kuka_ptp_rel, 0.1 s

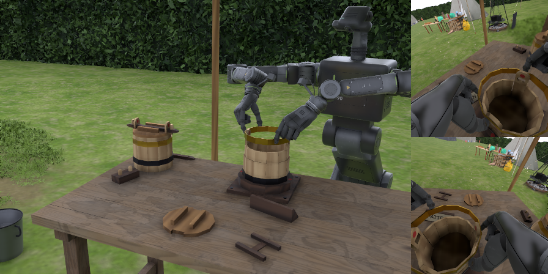R joints 90 60 -83 113 62 -62 82, 528 -204 214, 10 41 -91, 97 -25 -1, 45, tips 11 5 124, 14 85 125, 6 43 73, -9 40 64, -21 39 59. L joints 107 21 -106 86 85 -40 66, 566 -48 216, -11 -40 -91, -97 25 1, 39, tips 10 -10 124, 13 -84 125, 6 -44 73, -10 -41 65, -21 -39 58. Torso joints 284. Base. Camera 1756 549 638, -74 -60 -31, -63 78 0

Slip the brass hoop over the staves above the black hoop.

R: PTP_REL {A1 -0.65, A2 0.01, A3 -0.20, A4 -0.03, A5 -0.73, A6 0.55, A7 0.24}
R: GRIP(42.1)
L: PTP_REL {A1 -0.60, A2 -0.06, A3 -0.19, A4 -0.04, A5 -0.77, A6 0.42, A7 0.36}
L: GRIP(36.3)
